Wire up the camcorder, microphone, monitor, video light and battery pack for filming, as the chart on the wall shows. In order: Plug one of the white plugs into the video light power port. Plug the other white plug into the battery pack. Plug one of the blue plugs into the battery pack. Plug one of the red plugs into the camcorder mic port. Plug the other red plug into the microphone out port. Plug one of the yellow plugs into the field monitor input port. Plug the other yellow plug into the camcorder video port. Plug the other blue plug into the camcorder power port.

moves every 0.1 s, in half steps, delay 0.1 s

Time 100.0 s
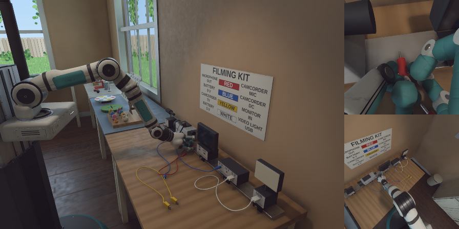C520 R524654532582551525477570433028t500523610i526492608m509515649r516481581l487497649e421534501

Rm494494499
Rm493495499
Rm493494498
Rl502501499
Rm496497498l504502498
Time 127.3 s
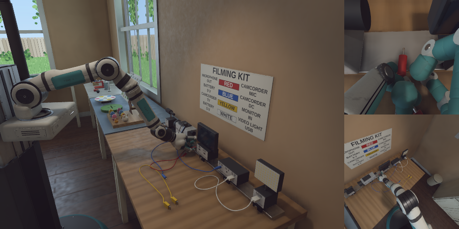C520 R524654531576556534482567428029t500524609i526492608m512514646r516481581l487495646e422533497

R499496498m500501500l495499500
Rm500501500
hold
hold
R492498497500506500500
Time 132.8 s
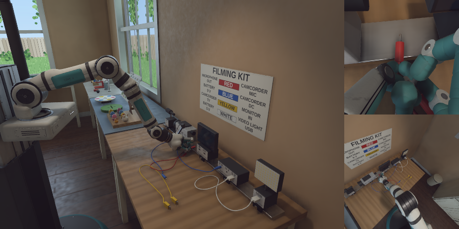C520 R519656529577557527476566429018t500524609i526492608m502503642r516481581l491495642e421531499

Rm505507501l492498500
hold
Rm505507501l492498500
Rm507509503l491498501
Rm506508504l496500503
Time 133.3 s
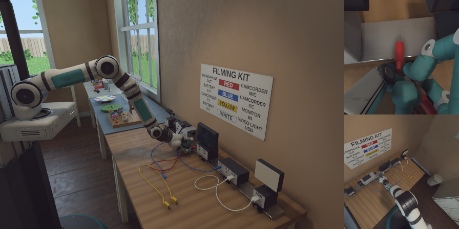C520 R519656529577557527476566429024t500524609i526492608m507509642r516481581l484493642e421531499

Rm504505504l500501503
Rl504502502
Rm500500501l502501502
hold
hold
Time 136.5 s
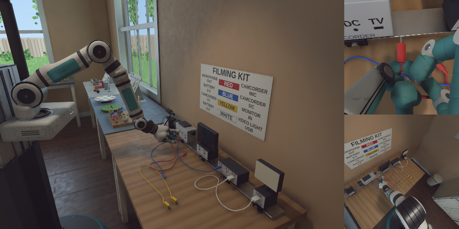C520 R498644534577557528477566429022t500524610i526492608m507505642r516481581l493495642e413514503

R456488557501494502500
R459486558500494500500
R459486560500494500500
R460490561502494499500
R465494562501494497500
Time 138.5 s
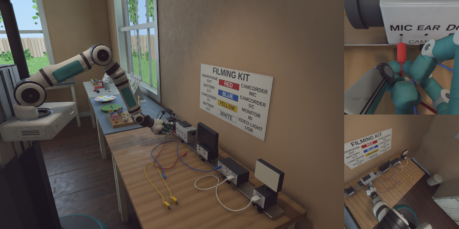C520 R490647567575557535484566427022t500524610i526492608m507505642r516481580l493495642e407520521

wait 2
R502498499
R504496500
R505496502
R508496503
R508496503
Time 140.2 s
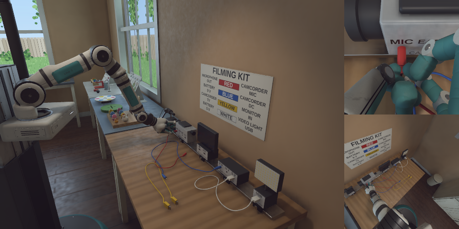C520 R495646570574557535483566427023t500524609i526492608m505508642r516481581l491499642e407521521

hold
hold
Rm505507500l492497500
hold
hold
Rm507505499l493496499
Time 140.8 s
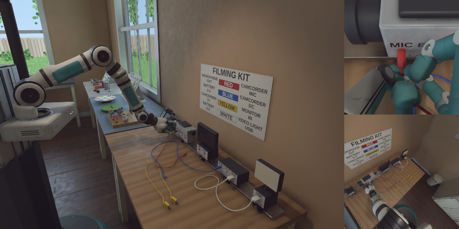C520 R496646570574557535484566427025t500524609i526492608m506512641r516481581l486498641e407521521

Rm505504502l494497502
Rm502501504l498498504
Rm498497502l504500502
Rm497496502l505501501
Rm499498502l502500502
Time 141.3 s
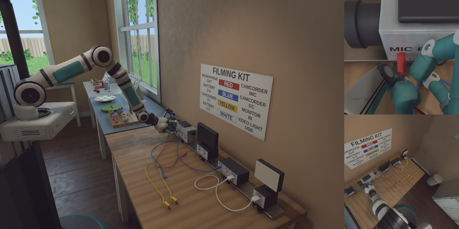C520 R496646570575557535484566427030t500524610i526492608m512517645r516481581l480494644e408521521

hold
hold
hold
R491488495
R481478490
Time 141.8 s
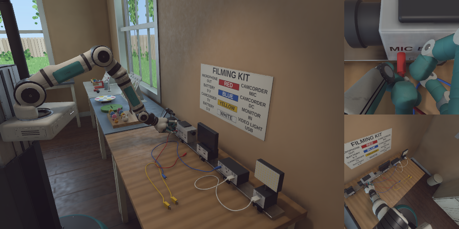C520 R496646570575557535484566427029t500524609i526492608m511515647r516481580l482494646e407521521

R465468484
R453462474
R442456459
R442458442500498500500
R474476414501494502500
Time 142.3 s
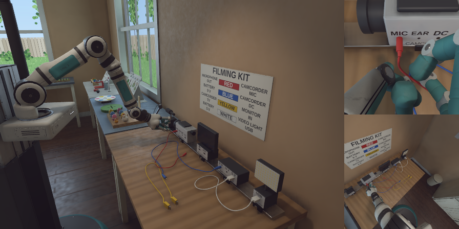C520 R484636563575557535484566427028t500524609i526492608m511515647r516481581l482494646e402510518

R512498391499490503500
R532512381499488503500
R534514382501486502500
R535512384503486501500
R536512386502488499500
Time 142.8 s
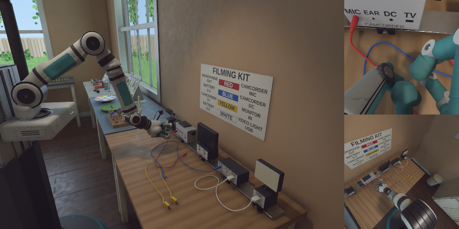C520 R489637534569558543491566426029t500524609i526492608m511515647r516481581l482494646e408505499

R536516386500486500500
R537520394500486500500
R536534423500488500500
R530544457499492498500
R520538485
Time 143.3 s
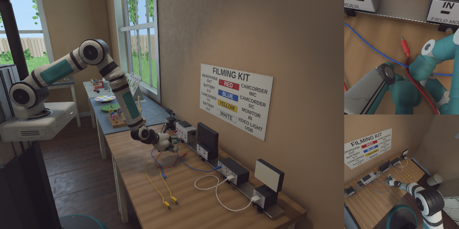C520 R499644509564558551500567425028t500524609i526492608m511515647r516481581l482494646e417513478

R512526502
R504512505
hold
hold
R507502506500498500500
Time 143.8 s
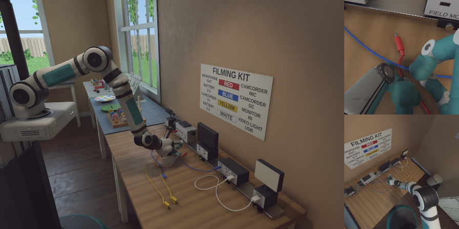C520 R501650508564557551500566425029t500524610i526492608m511515647r516481581l482494646e420520476

R518506517500494500500
R530512527500488500500
R540518534500486500500
R533522528500488500500
R520520518
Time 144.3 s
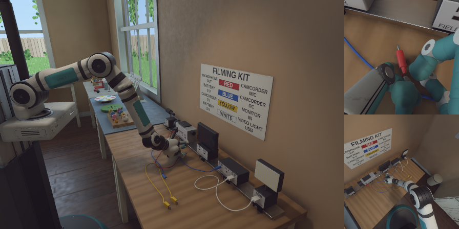C520 R509653515559558557507566425029t500524609i526492608m511515647r516481581l482494646e422526478

R509518507500498500500
R502516504
R498510501
R499502498
Rl500501500
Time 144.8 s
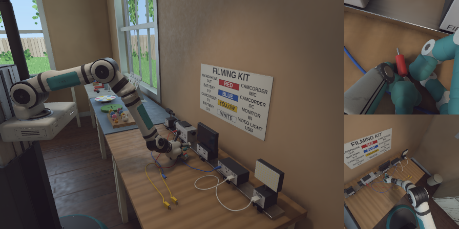C520 R511658517558558558508566426028t500524609i526492608m511514646r516481581l482494646e424533479

Rm499501500
Rm499502501l501502501
Rl500503501
Rm499503501
R497500499l499503501
Rm499504501l498503500
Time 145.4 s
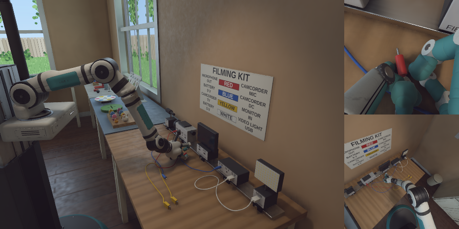C520 R511658517558558558508566426028t500524609i526492608m511515647r516481581l484495647e424533479

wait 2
Rm495493499l508502499
hold
Rm495493499l508502499
Rm495493499l508503499
Rm494494499
Rm492494498l509506497
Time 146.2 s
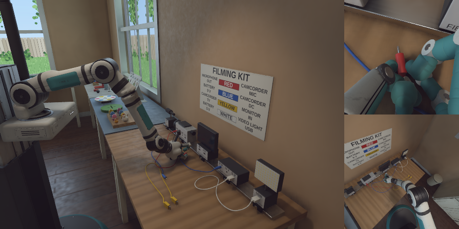C520 R511658517558558558508566425025t500524609i526492608m508509648r516481581l489495648e424533479

Rm490493495l510508494
Rm489495494l508509494
Rm491500496l503510496
Rm493504498l499510497
hold
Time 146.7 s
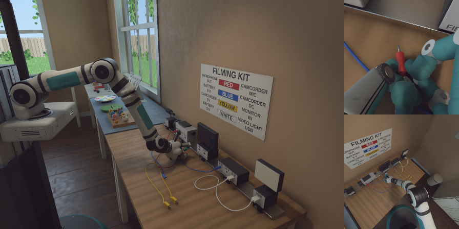C520 R511658517558558558508566426024t500524609i526492608m507509649r516481581l489495649e424533479

hold
hold
R497494497500502500500
R497486497500506500500
R499480503500512500500m500494497l506498498
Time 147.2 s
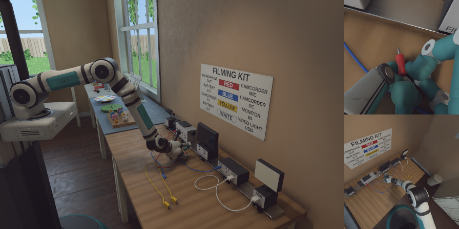C520 R511657517559557557508566426025t500524609i526492608m506513649r516481581l486499648e424532479

R502476510500516500500m502488495l511493496
R510478524500522500500m504484493l515491493
R517482536500528500500m500485492l515495492
R520490544498530501500m495489493l513502492
R524492542497526499500m487496495l508511494
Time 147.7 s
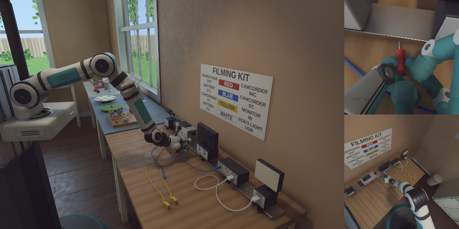C520 R513652521568557546495566426025t500524609i526492608m513503645r516481581l494488646e422527487

R531496535499518498500
R537500526
R534500519500504500500m494504500l496508501
R524500512m491504499l494512502
R513498506m489504499l494512501
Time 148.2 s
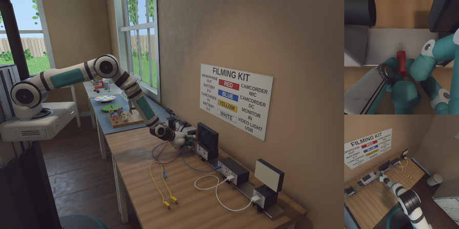C520 R522652530573558536484566426024t500524609i526492608m509508647r516481581l492493646e422530496

Rm490499497l498512499
Rm493492495l506507496
Rm498486493l513501494
hold
hold
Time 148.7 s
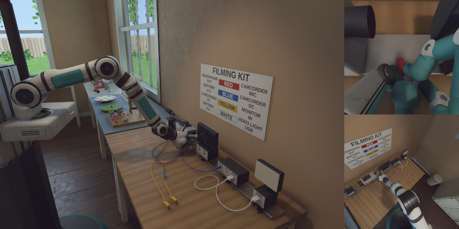C520 R524652531574558535484566426023t500524609i526492608m503510647r516481581l484503649e422532496

Rm503504503
hold
hold
Rm500504501
Rm498505501
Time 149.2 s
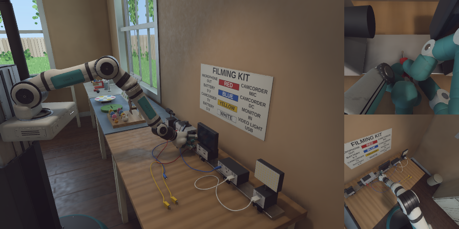C520 R524652531574558535484566426023t500524610i526492608m507507647r516481581l494502645e422532496

Rm497506501
Rm495506501
R499500498502502499500m495505500
R500500500502508499500m493502499
R501500502500516500500m493499498
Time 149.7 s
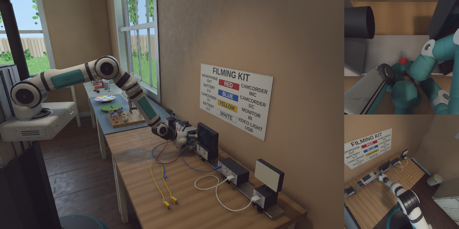C520 R524652531574557535484566427025t500524609i526492608m507511648r516481581l495502644e422532496

R502500506500522500500m493495497
R500504506500524500500m494492496
R498510501500516500500m496491495
R496512500
R497510497501502502500
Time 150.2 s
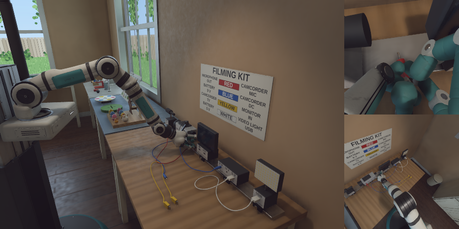C520 R525653532579557523472566431023t500524609i526492608m506508647r516481581l497499643e421532501

Rm499503500
Rm498506500
Rm496507500
Rm502509500l493497504
Rm504507500l492497501
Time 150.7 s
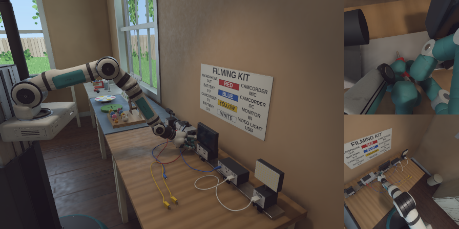C520 R525654532579557522471567431024t500524609i526492608m508509647r516481581l500499642e421533501

Rm506506500
Rm506504500l491500501
Rm503500500l490503501
Rm500498500l487504503
Rl485502505
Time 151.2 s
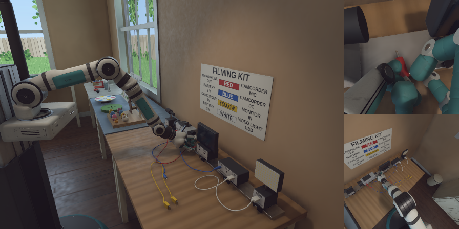C520 R525654532579557522471566431031t500524609i526492608m514517646r516481581l493496641e421533501

Rm498499500l490496505
Rm499501500l494495504
Rm499501500l495492504
Rl496493504
Rl497494503
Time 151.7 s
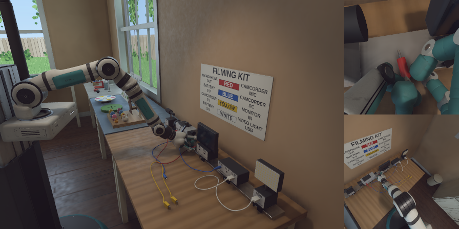C520 R525654532579558522471566431029t500524609i526492608m512515647r516481581l480493647e421533501

Rl500498502
Rl502503499
R497496497500496500500l504507497
R493496492499488498500l503508496
R490496487499484498500l501503498
R494498490502488499500l499499500
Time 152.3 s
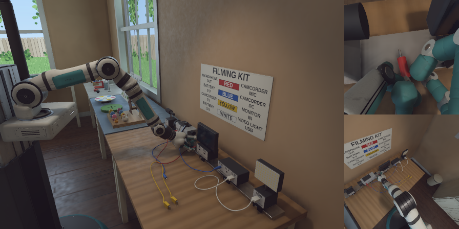C520 R524654531578557525474566430029t500524609i526492608m512515646r516481581l482495647e421533500

Rl498497501
Rl499498501
R498496501m500501500
R496498495500496500500l499500500
R492498490500488500500
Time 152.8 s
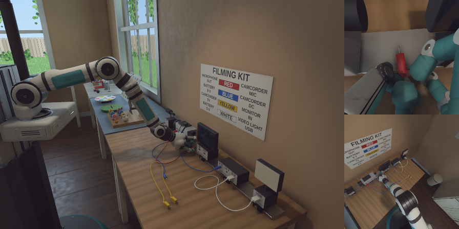C520 R524654530577557530478567429029t500524609i526492608m512516646r516481581l481493647e422532498

R491502489500484500500
R490506491500486500500
R493506494500490500500l499501500
R497502497
hold
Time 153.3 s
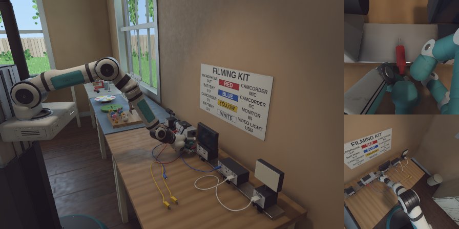C520 R522655529573557538486566427030t500524609i526492608m512516646r516481581l481493646e423533494

hold
Rm498498501l502501500
Rm497497501
Rm496495500
Rm496497500
Rm498499500
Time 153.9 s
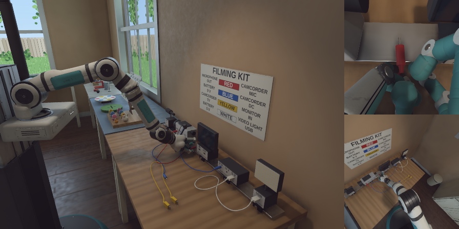C520 R522656528573557538486566426027t500524609i526492608m510513647r516481581l482494646e423533494

Rm501502500
Rm504506500
Rm505507500
Rm506506500
Rm506506500
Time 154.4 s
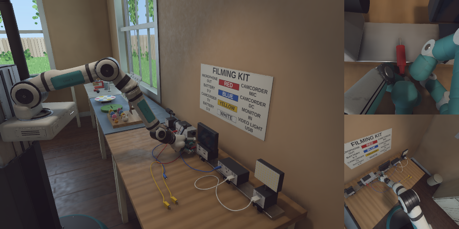C520 R522656529573557538486566426029t500524609i526492608m511516646r516481581l482495646e423533494

Rm504503501
Rm499499501
Rm495495501
R497496499m494494500
R497496499m494494500
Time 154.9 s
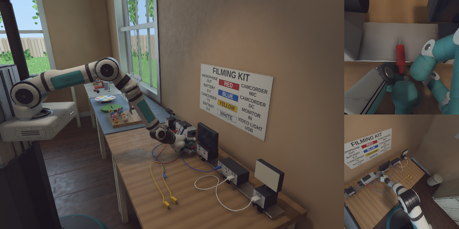C520 R522656529573557538486566426030t500524609i526492608m512516647r516481581l482495646e423533494

R497498497
R497498497m500500499
Rm502502500
hold
hold
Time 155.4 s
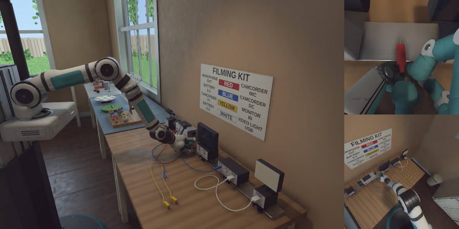C520 R521656529573557538486566426027t500524609i526492608m509514646r516481581l482495646e423533494

Rm491487492l511503496
Rm490486490l516505490
Rm490486490l516505490
Rm490487488l515505489
Rl515507489
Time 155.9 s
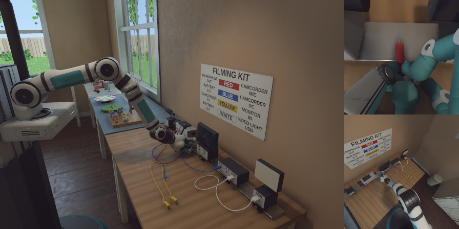C520 R521656529573557538486566426021t500524609i526492608m506505642r516481581l490495642e423533494

Rm489490489l514508489
hold
hold
hold
R491488495
R480480493
